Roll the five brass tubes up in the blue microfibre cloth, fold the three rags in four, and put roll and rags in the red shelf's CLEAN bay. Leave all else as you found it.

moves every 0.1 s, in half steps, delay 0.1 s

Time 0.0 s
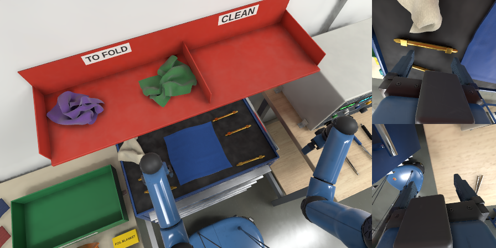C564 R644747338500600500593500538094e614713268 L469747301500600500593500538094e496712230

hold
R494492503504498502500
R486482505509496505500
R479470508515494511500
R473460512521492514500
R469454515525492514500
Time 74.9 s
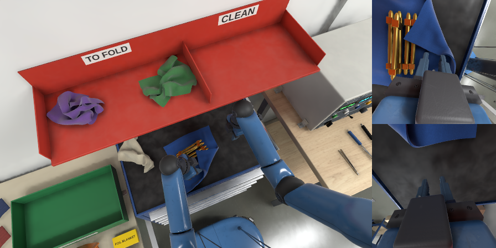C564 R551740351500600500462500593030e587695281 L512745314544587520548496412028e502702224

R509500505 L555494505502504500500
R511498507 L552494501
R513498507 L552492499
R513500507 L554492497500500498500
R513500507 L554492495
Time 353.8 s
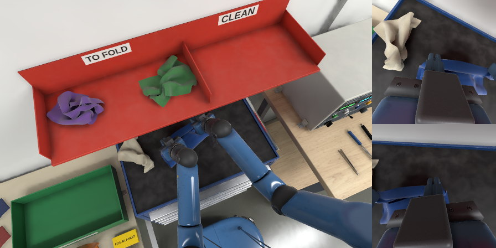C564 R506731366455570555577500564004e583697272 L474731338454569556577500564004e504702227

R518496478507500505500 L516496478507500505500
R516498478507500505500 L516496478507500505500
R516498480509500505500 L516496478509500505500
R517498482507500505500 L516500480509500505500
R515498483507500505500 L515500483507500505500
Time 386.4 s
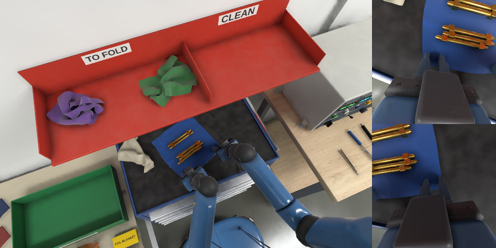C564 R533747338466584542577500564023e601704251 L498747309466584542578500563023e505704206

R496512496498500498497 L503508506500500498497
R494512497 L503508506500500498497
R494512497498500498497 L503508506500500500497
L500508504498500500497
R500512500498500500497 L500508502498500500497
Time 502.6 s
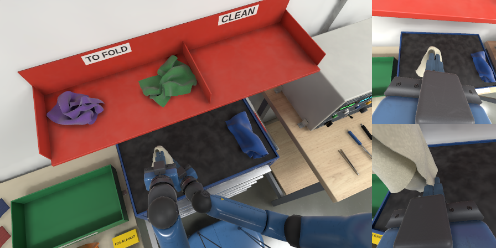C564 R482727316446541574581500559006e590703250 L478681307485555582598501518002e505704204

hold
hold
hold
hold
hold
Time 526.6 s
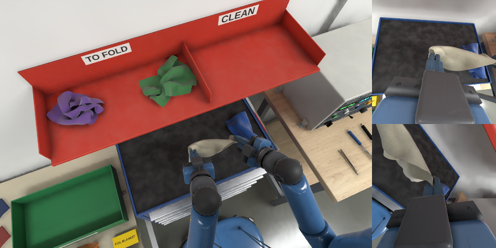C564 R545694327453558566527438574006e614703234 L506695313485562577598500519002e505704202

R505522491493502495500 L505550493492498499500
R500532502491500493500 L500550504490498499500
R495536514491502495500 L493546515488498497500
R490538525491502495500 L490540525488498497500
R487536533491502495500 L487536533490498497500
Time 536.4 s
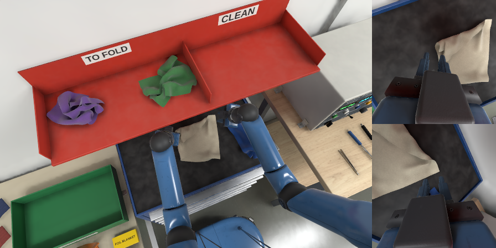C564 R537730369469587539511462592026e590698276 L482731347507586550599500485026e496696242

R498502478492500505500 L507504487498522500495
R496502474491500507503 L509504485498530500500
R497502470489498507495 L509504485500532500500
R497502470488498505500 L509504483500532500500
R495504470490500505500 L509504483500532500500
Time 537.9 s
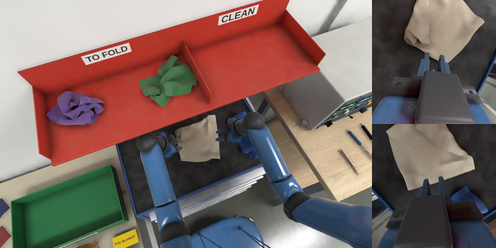C564 R534734346456589513508489599024e594701269 L489736335541588526553500415024e492694244

R497510468492490499500 L513508487498532504500
R495512468494490501500 L513510487498530502500
R495512466494490501500 L511508487498530502500
R497510466494490499500 L511508487498532504500
R497510468494490499500 L511508487500530504500
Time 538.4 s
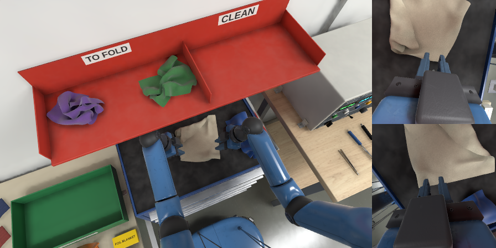C564 R533738336456590503498496600024e595701266 L493739331544589511525500403024e491692248

R498508474494492501500 L509506489500524502500
R498506480496494500500 L507504491498518502500
R499504490 L504502496498510502500
L500500498500504500500
R500500500498500500500 L500500500
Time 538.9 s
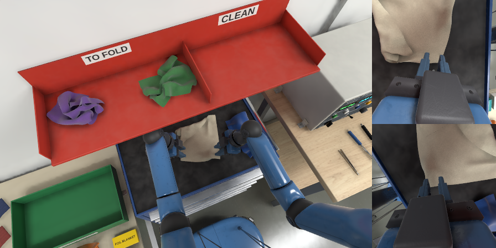C564 R532740331456590497493499600024e595702264 L495740329543590503507500400024e492691251

hold
hold
hold
R498504498500506500500 L506502499500498500500
R492512497500512500500 L512506501500494500500
R488518497502516500500 L518510500500492500500
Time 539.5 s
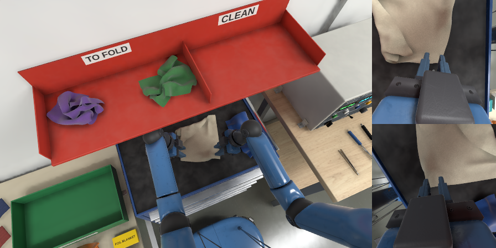C564 R532740331456590497495500600024e595702264 L495740329543590503508500400024e492691250

R488522497502518500500 L520512500500492500500
R492520497500514500500 L514514503
R496518498 L506514501
R498516500 L502510502
R500510500 L500508500
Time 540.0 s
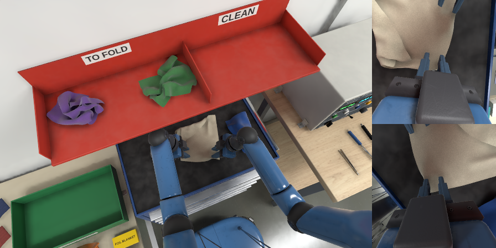C564 R530746330457590503507500600024e596702261 L499744330543590505512500401024e494692249

R500504500
hold
L500500500
hold
hold
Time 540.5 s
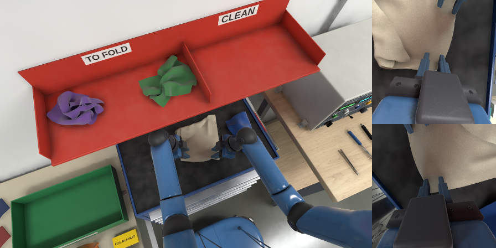C564 R530747331456590503507500600024e596702261 L499745330543590505512500401024e494692249

R500502500
hold
R500502498
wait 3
R500502500500500500497
hold
R500504502
hold
R500504504
R500504504500500500497
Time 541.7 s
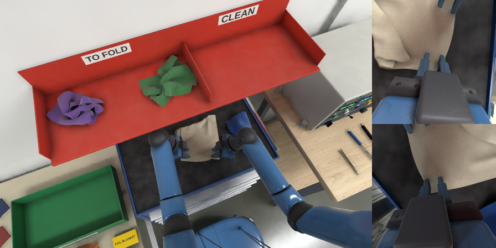C564 R529747331456590503507500600021e596702261 L499745330543590505512500401024e494692249

R500504504
R500504504500500500497
hold
R500504502500500500497
R500502502
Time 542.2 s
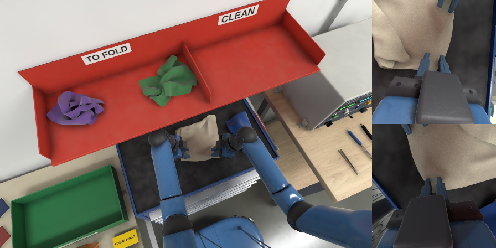C564 R529747332456590503507500600015e596702262 L499745330543590505512500401024e494692249

R500502500500500500497
hold
R500502500500500498497
hold
R500502500500500500497
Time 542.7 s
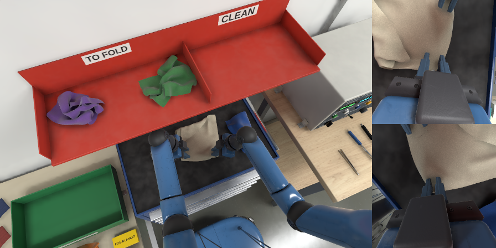C564 R530747332456590503507500600009e596702262 L499745330543590505512500401024e494692249

hold
R500502500500500500497
hold
hold
hold
hold
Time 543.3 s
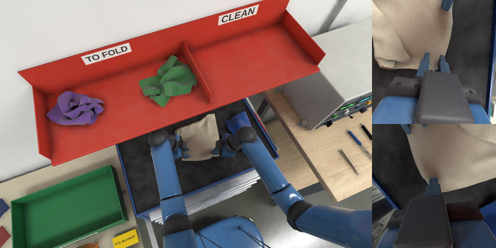C564 R529747332456590503507500600000e596702262 L499745330543590505512500401024e494692249

hold
hold
hold
L500502500
L498506500
L496508500
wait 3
L500500500
L496500498
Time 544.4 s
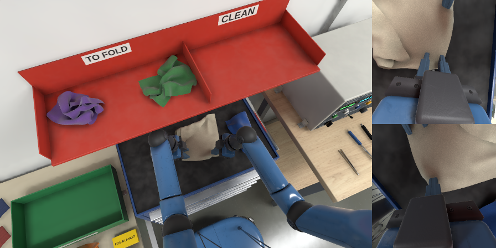C564 R529747332456590503507500600000e596702262 L498746330543590505512500401024e494692249

L490502499
L484504499
L482504502
L482504502
L480504500
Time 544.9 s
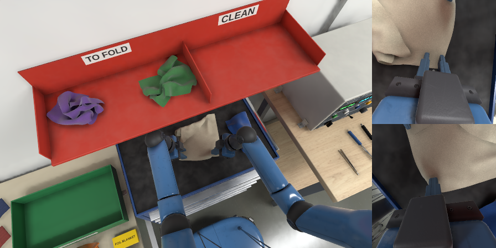C564 R529747332456590503507500600000e596702262 L495747330543590505512500401024e492691250

L480506500
L480508500
L480510498
L478512498
L476512498
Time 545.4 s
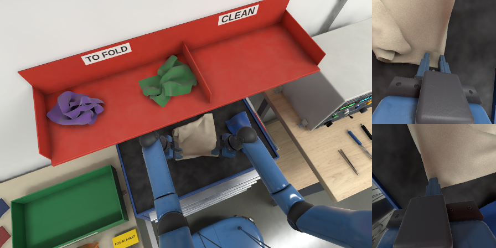C564 R530747332456590503507500600000e596702262 L490747330544590506512500401024e490690251

L474514498
L474514498
L476516498
L480516498
L506502501500500500500
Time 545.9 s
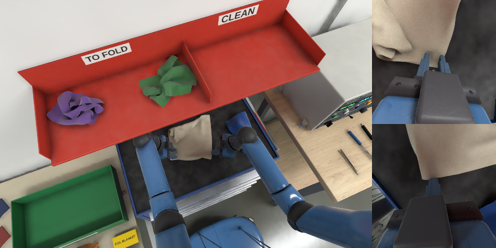C564 R530747331456590503507500600000e596702262 L484747330544590506512500401024e487689252

hold
hold
R500500500
hold
hold
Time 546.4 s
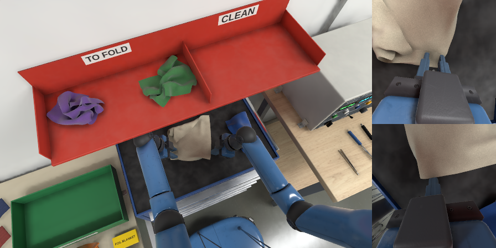C564 R529748332457590503507500600000e596702262 L485747330544590506512500401024e487689252

R502490502506496497526 L502492498500496500505
R503478506512492495500 L506480497500490500500
R505474510515486493500 L508474497500486500500
R505474514517482488500 L512474497500482500500
R506480520517480486500 L514480497500480500505
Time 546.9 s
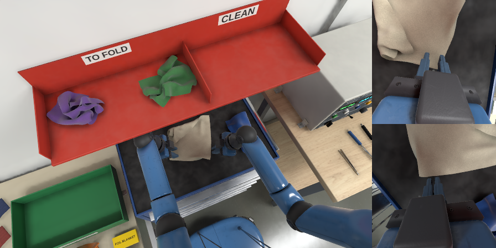C564 R530743333460591508498491600015e596702261 L486743330543590509521500402027e489691250

R506488524515478487500 L514490497500480500497
R504494526515478487500 L512494499500480500500
R504496526515478487500 L512496501500480500500
R504496526515478487500 L512496501500480500500
R504496524515478487500 L514496499500480500500
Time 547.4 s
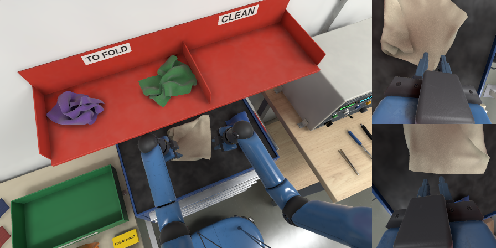C564 R532740340470594515475478594026e592701266 L490740329540590518540500408026e492694244

R504494524517478486500 L514496499500480500500
R504494526517478486500 L514496499500480500500
R504496526515478487500 L514494499500482500500
R504494526515478487500 L514496499500482498500
R504494526515478485500 L512496499500480498500
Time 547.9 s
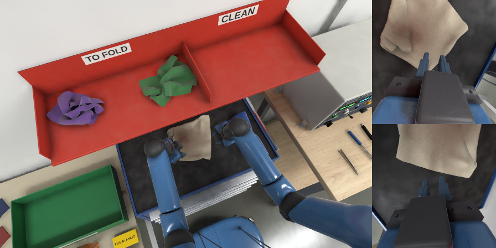C564 R533739347478595523452469582026e590700269 L493739329536590525556500417026e495697239

R504494526515478485500 L512496499500480500500
R504494526515478487500 L512496499500480500500
R502494526515478487500 L514496499500480500500
R498496526513476487500 L516498499500478500500
R494498527511476487500 L518498500500476500500
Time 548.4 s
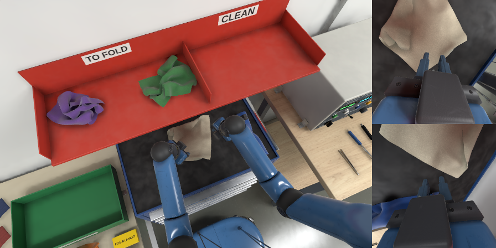C564 R533738355485593532432467565026e587699271 L497738329531590531572500430026e498699235

R490500525509476485500 L522500502500476500500
R486500525509476483500 L524502504498476500500
R484500526507476485500 L527502506498474500500
R484500526507476485500 L526504504500474500500
R484502526507474483500 L524504504500474500500
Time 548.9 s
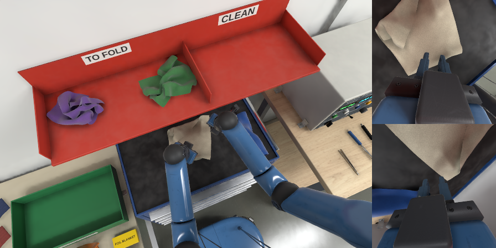C564 R530738362490593537414474544026e583696276 L503739330522590537586499450026e501700231

R484500526507474485500 L524502504498474502500
R484500526507476485500 L526502504498474502500
R484502526507476483500 L526502504500474500500
R482500526507476485500 L524502504500472500500
R484500526507474485500 L524504502498472500500
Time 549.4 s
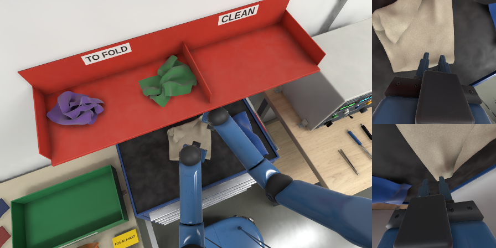C564 R525739369496591541403486520026e577692282 L510740331511591540596500474026e505701229

R484500524507474485500 L524504502498474500500
R484500524507476485500 L524502502500476500500
R486502519505480488500 L522502502500480500500
R489500515503486492500 L516502501500484500500
R495500509502492496500
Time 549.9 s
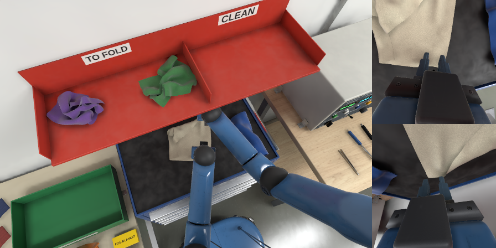C564 R521739376498589545400499498026e572688287 L517741332501591541600500496026e508701229

R498498502 L502498500500498500500
hold
hold
R500504504 L506506501
R499510506 L512512503
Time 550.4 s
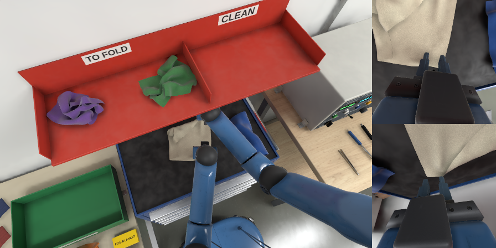C564 R521739377498589545400500496026e572687288 L517741332500591541600500499026e508701230

R499518508 L516516505498500500500
R499524510502502500500 L516518505
R501522506 L512518503
R498518502500500500500 L506518501
R500514500 L502514500
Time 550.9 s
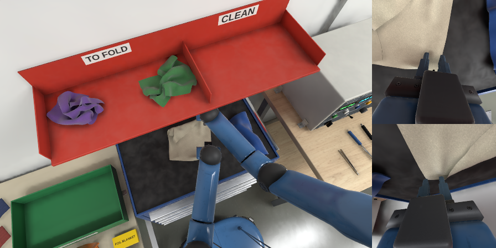C564 R521745379499589546400500497026e571686289 L521746333500592540600500499026e509700231

R500510500 L500510498
R500508498 L500508498
R500506500 L500506500
hold
L500504500
